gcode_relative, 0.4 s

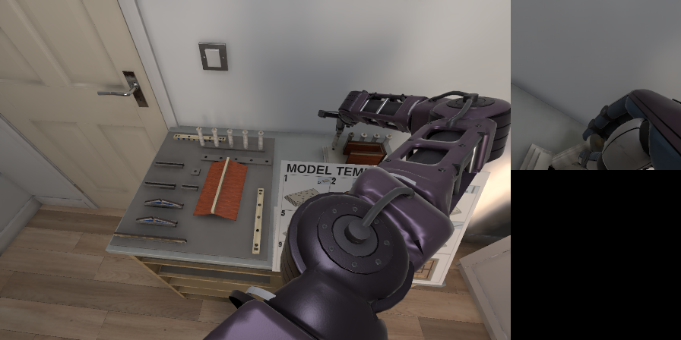R 182 -721 109, -3 -8 -100, 23 -97 7, 9, tips 13 29 104, 20 50 105, 5 50 105, -8 34 53, -18 33 48. Base. Head -56 50. Camera 92 -68 615, 36 -53 -77, -83 -56 0

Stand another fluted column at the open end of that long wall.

G91 G1 X-1.9 Y3.9 Z-6.0 A-0.5 B0.8 C0.0 S0.0
